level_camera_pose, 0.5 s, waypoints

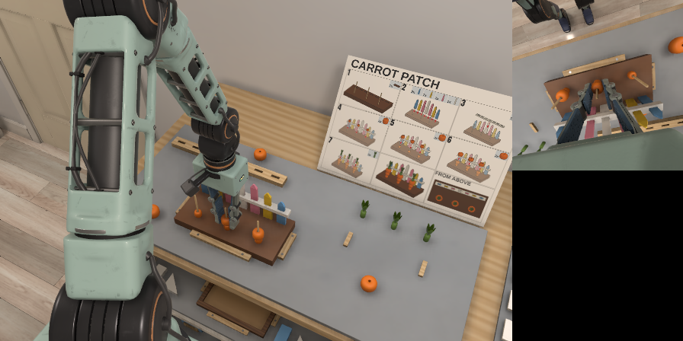R -91 836 633, 0 100 -1, -88 0 47, 24. Base. Camera 912, -2 73 68, 100 3 0
R477709408500600499412500547024 B500500500

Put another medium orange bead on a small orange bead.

R477710408499600500412499547042 B500499500
